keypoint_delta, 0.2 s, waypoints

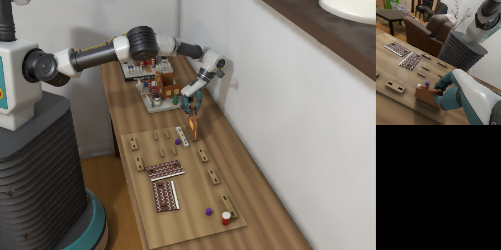R 46 833 1181, 8 97 -25, -95 0 -30, 1, tips 15 39 124, 24 55 125, 6 56 125, -10 41 57, -22 41 52. Base. Camera 955, 2 60 80, 100 -3 0

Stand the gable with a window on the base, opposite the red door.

R499483500497500499505500501t502513495i499494498m500495498r499501499l500501499 B500500500
